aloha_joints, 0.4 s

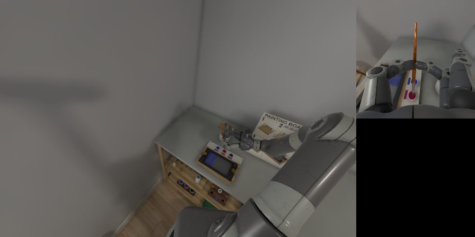R joints 47 48 13 106 37 90 -87, 581 -68 147, 37 89 -27, 92 -38 0, 0, tips 0 -15 158, 30 101 174, 0 8 160, -30 95 176. Torso joints 732. Base. Camera 23 166 807, 73 9 -68, 12 -99 0
[0.825, 0.831, 0.222, 1.854, 0.653, 1.567, -1.521, 0.00, 0.000, -0.015, 0.158, 0.030, 0.101, 0.174, 0.000, 0.008, 0.160, -0.030, 0.095, 0.176, 0.732, 0.000, 0.000, 0.000]

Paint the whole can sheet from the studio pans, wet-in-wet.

[0.830, 0.824, 0.223, 1.873, 0.656, 1.562, -1.530, 0.00, 0.000, -0.011, 0.155, 0.030, 0.107, 0.170, 0.000, 0.000, 0.155, -0.030, 0.096, 0.176, 0.732, 0.000, 0.000, 0.001]
